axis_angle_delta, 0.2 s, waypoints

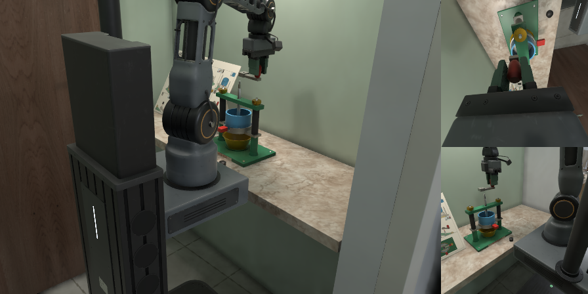R 415 112 306, 1 0 -100, -100 5 -1, 24. Base. Camera -517 -776 591, 60 69 -40, 76 -65 2

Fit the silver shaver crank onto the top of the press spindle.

position: -1.5 -0.1 -0.1; rotation: 0.00 0.00 1.00 2.5; gripper: 0.0
